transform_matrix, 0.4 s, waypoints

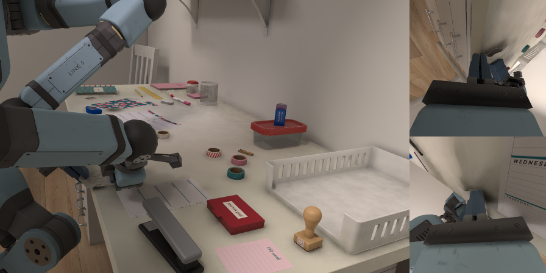R 517 81 16, -53 46 -71, 54 -47 -70, 0. L 433 60 15, 50 39 -77, 60 49 64, 2. Camera 905 -485 341, -31 90 -32, 94 34 6
right matrix: 0.657 0.536 -0.530 0.517 0.754 -0.466 0.463 0.081 0.000 -0.704 -0.710 0.016; gripper: 0.000
left matrix: -0.626 0.597 0.502 0.433 0.780 0.488 0.393 0.060 -0.010 0.637 -0.771 0.015; gripper: 0.002

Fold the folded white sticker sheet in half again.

right matrix: 0.657 0.538 -0.528 0.517 0.754 -0.471 0.459 0.081 -0.002 -0.699 -0.715 0.008
left matrix: -0.633 0.691 0.348 0.437 0.771 0.604 0.203 0.066 -0.070 0.397 -0.915 0.025; gripper: 0.004
